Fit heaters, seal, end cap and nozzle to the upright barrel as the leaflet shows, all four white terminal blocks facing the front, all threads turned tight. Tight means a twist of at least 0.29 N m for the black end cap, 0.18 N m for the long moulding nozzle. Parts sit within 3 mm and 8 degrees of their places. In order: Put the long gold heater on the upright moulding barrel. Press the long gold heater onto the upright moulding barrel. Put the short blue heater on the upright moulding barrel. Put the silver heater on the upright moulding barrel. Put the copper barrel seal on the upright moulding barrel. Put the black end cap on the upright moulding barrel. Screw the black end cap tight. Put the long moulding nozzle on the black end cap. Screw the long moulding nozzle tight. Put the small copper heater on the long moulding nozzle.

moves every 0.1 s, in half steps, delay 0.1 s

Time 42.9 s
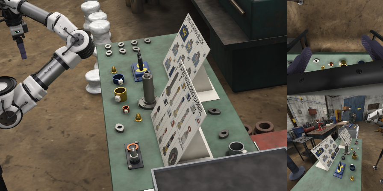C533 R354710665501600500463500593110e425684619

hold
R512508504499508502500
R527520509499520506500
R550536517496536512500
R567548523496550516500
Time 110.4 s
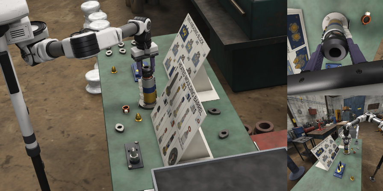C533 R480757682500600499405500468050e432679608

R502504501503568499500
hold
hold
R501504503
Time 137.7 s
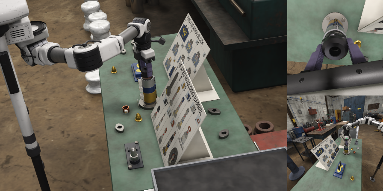C533 R480758682501600499529499404050e433690604

R502500501502608501500
R502500501502608501500
R502500501502608501500e498486504
R502500501503608499500
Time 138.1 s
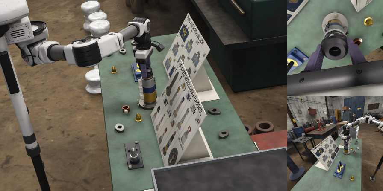C533 R480758682501600499453499412050e433686605

R502500501503606499500
R502500501503606499500
R502500501503604499500
R502500501503586499500e496486503
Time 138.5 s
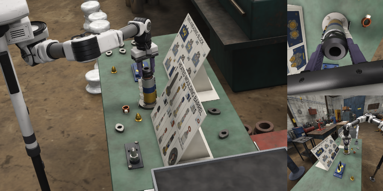C533 R480758682500600499408500461050e432682607

R502500501503564499500
R502500501503544499500
R502500501501532498500
R500500500500520500500
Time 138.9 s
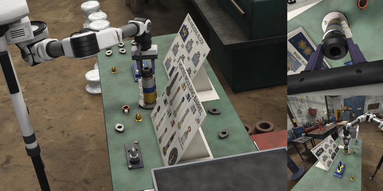C533 R480758682500600500400500508049e432679607

hold
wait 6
R499502497500508500514
hold
hold
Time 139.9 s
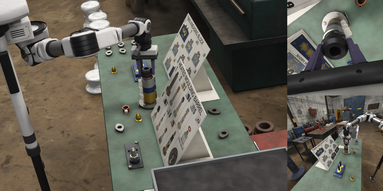C533 R480758682501600500401501514050e432679607

R499502497500506500500
hold
hold
R500486500
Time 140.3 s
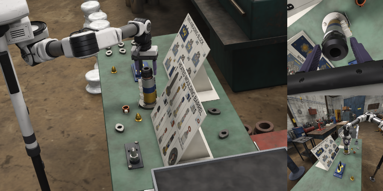C533 R480758681501600500401501516064e431679607

R500464500
R497446487500492500500
R492442462500474500500e466492469
R488460431500454500500e457532444
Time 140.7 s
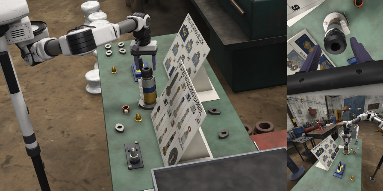C533 R479750680501600500401501512064e429676607

R485492405500438500500e444552429
R486518392500430500500e433550428
R485528389498426499500e431542438
R483528388498426499500
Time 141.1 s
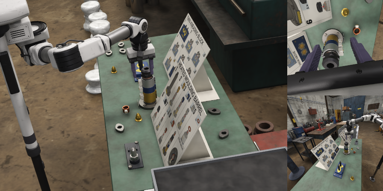C533 R476749660501600501405501468064e418684593

R482528390500426500500
R482528390500426500482
R482530390498426499500
R485528389498426499500
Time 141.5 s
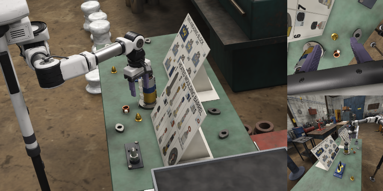C533 R472756634500600501441501419064e398694581

R485528389498428499500
R482528390500428500500
R482528390498426499500
R484528391498426499500
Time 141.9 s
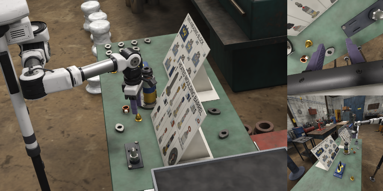C533 R469761613500600501483501401046e387698577

R484530391498424499500
R484536395500426500500
R486540401501428498500
R489542420501438498500
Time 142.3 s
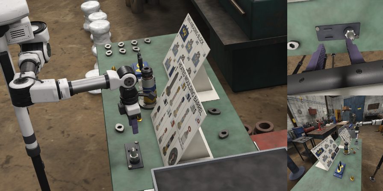C533 R466768591500600501536501407046e377704575

R491542448498454499500
R496532473498472499500
R498516490498488499500
hold
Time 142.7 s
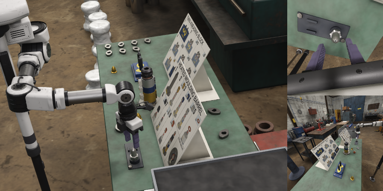C533 R464776581500600501562500421046e374709574

hold
R502498501500500500500
hold
R500508500
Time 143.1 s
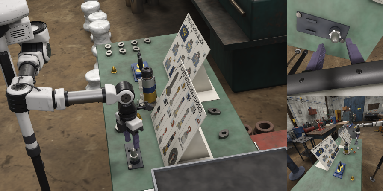C533 R464776581500600500562500421046e374708574

R500524500
R499540502
R499550502499500502500
R500552500
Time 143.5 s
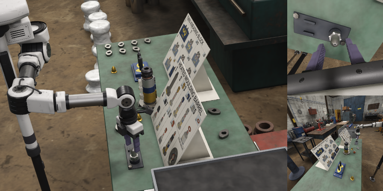C533 R464783581500600500562500421046e374712574

R501546498
R501538498
R500528500
R500516500
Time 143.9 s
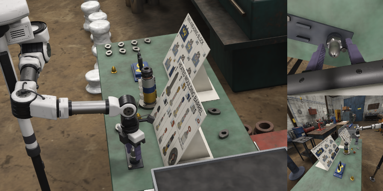C533 R464791581499600500562500421046e375715575

R500506500
hold
R499500502500500500460
R500500500500500500460
R500500500500500500460
hold
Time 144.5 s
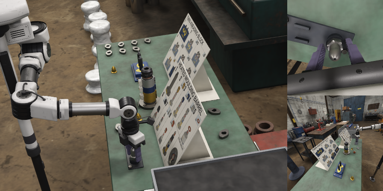C533 R464792581499600500562500421046e375716575

hold
R500500500500500500464
hold
hold
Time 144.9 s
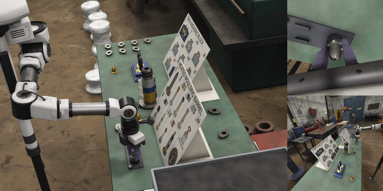C533 R464792581499600500562500421029e375716575

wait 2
R500478500
R501452503500498500500
R503426517500484500500
R503416538500466500500
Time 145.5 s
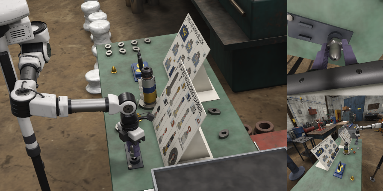C533 R464786582500600500563500422029e375714575

R510422564500444500500
R514434583500426500500e521476502
R515442595500416500500e529478504
R515446598500414500500e539476507
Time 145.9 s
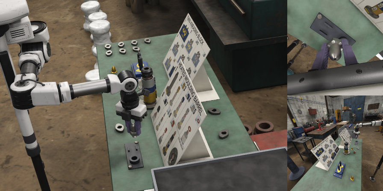C533 R467770596500600500590500457029e378706575

R514448599502414501500
R515446598502414501500
R515446598500412500500
R515446598500412500500
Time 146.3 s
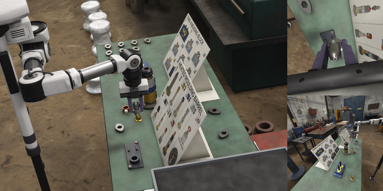C533 R470758619500600500596500527029e390699577

R515448598502414501500
R515448598502414501500
R514448599501412498500
R514452599501412498500
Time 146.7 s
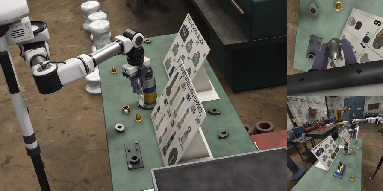C533 R473747640500600500561500579029e403695582

R515456602500412500500
R517460603500412500500
R517470607502412501500
R518482606502412501500
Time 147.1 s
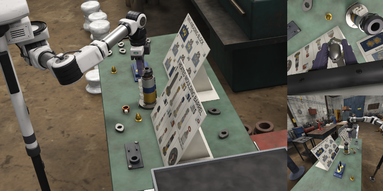C533 R476739659500600500509500600029e416693589

R516498600501414498500
R515512590501420498500
R508526563501438498500
R505532534500458500500
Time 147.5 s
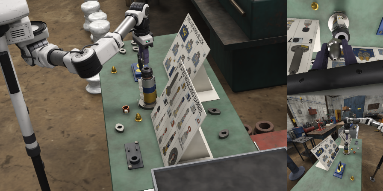C533 R480741680500600500448500585029e433696603

R503522513500478500500
hold
hold
R498498499
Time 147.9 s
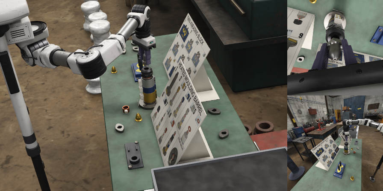C533 R480744682500600500440500580029e435698604

R498500499
R500508500501500498500
R500516500
R498518499
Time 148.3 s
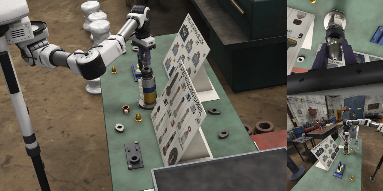C533 R480745682500600500440500580029e435698604

R498516499498500499500
R500516500
R502514501500508500500
R500508500500544500500
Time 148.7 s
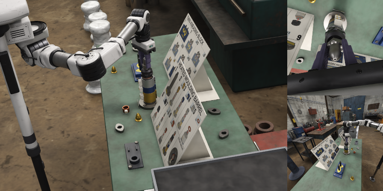C533 R480749682501600499441501581029e435700604

R500506500500584500500
R500506500502606501500
R500506500502610501500
R500506500502610501500
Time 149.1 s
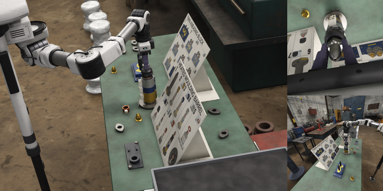C533 R480749682501600499504501600029e434697604

R500506500502610501500
R500506500501610498500
R500506500501610498500e496492498
R502506501502610501500
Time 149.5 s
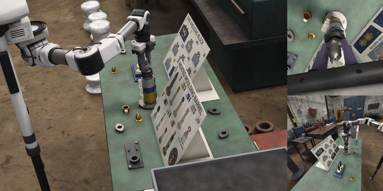C533 R480749682501600499567500574029e434694604

R502506501502610501500
R502504501503610499500
R502504501501612498500
R502504501501612498500
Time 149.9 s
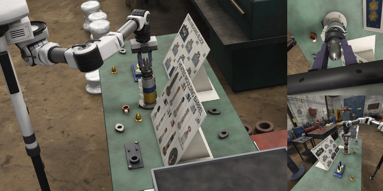C533 R480749682501600499600499495029e433690604

R502504501501610498500
R502504501501610498500
R502504501501610498500
R500504500501610498500
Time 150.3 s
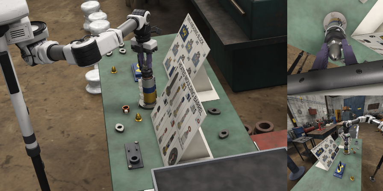C533 R480749682500600499573499432029e432686605

R500504500501610498500e495482502
R500504500501610498500
R500504500500610500500
R500504500500610500500e497492501
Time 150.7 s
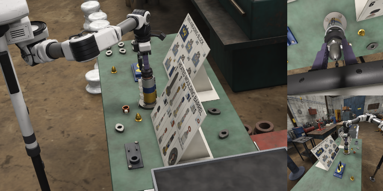C533 R480749682501600499504499400029e431682606

R500504500501610498500e500508496
R500504500501610498500
R500504500503610499500e497502496
R500504500503610499500e501510498
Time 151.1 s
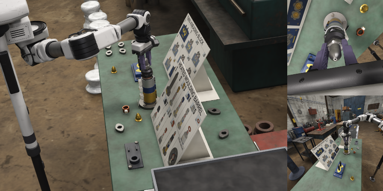C533 R480749681501600499432500427029e431680606

R500504500502610501500
R499504502502610501500e497484505
R499504502500604500500
R499504502500566500500
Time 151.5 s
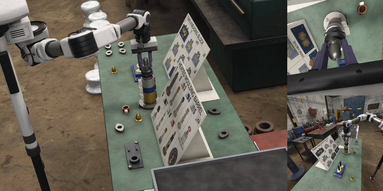C533 R480749681501600499400500497029e430679606

R499504502501526498500
hold
hold
R499506502500500500512
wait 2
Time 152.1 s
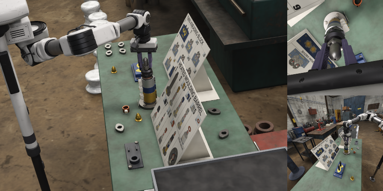C533 R480749681501600499401501517029e430676607

hold
hold
hold
hold
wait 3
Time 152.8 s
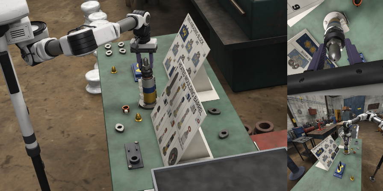C533 R480750682501600499401501517041e430677607

R500498500500494500500
R500498500500456500500
R503500499500414500500
R501500498500394500500
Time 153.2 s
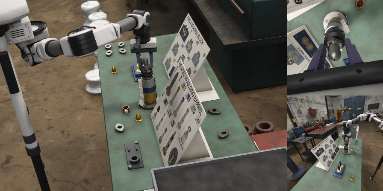C533 R480750682501600499400501496041e430677607

R500500500500390500500
R500500500500390500500
R500500500500390500500
R500498500498388499500
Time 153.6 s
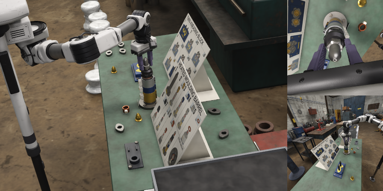C533 R480750682500600500441500419041e432684605

R500500500498388499500
R500500500500390500500e506530496
R500500500500390500500
R500500500500390500500
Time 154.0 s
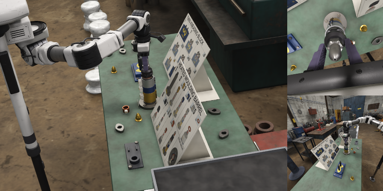C533 R480749682501600499508499400041e432689604

R500500500500388500500
R500498500500388500500
R500500500500390500500
R500500500500390500500
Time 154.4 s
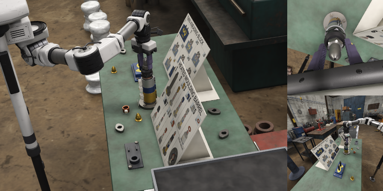C533 R480749682501600500583499445041e433694604

R500500500500390500500
R500500500498388499500
R500500500498388499500
R500500500500390500500
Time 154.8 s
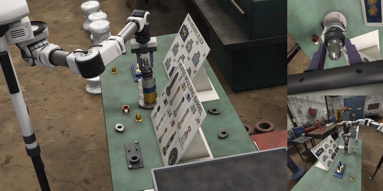C533 R480749682501600499599499512041e434697604

R500500500500390500500
R500500500500390500500
R500500500500390500500
R500500500500390500500
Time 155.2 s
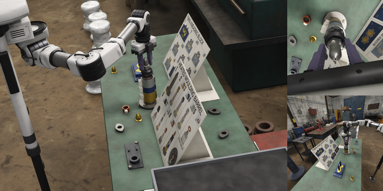C533 R480749682501600500552500585041e434701604

R500500500498388499500
R500500500498388499500
R500500500500396500500
R500500500500434500500
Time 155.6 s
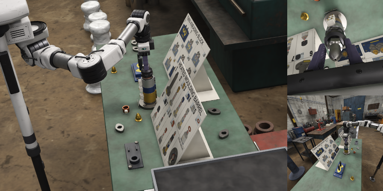C533 R480749682501600500476500597041e435703604

hold
hold
R500500500500500500460
hold
hold
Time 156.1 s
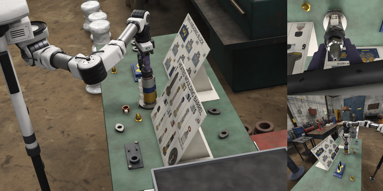C533 R480749682501600500465501594041e435703604

hold
hold
hold
R501500498500508500500
